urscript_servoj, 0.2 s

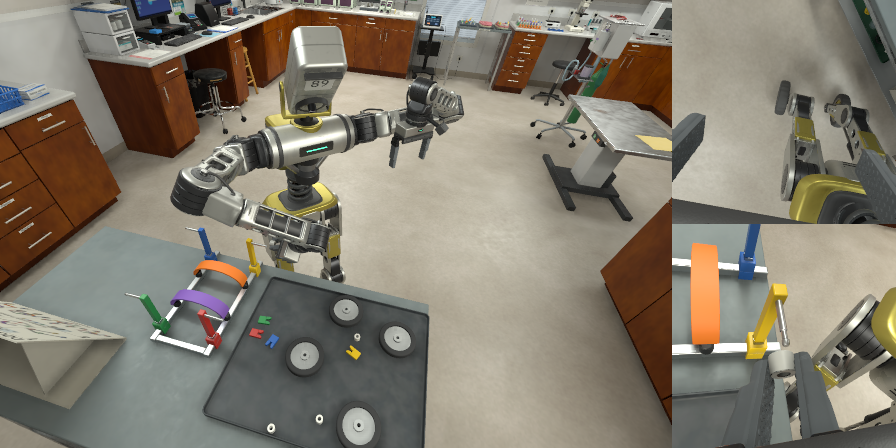R joints 111 35 -128 110 -47 99 4, 257 -212 208, -72 -28 -63, -64 62 45, 17. L joints 118 65 -74 128 -53 113 -107, 268 242 388, 0 0 -100, 0 -100 0, 110. Torso joints 477. Base. Camera 888 -403 883, -62 40 -67, 50 87 5
servoj([1.9341, 0.6051, -2.2358, 1.9239, -0.8230, 1.7256, 0.0672]) # right
rq_move(216) # right
servoj([2.0509, 1.1359, -1.2862, 2.2319, -0.9248, 1.9755, -1.8759]) # left
rq_move(0) # left
set_torso([0.477])
set_base([0.000, 0.000, 0.0000])

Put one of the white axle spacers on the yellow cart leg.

servoj([1.9411, 0.5894, -2.2498, 1.9309, -0.8236, 1.7570, 0.0906]) # right
rq_move(255) # right
servoj([2.0505, 1.1366, -1.2862, 2.2317, -0.9250, 1.9753, -1.8769]) # left
set_base([0.000, 0.000, 0.0003])
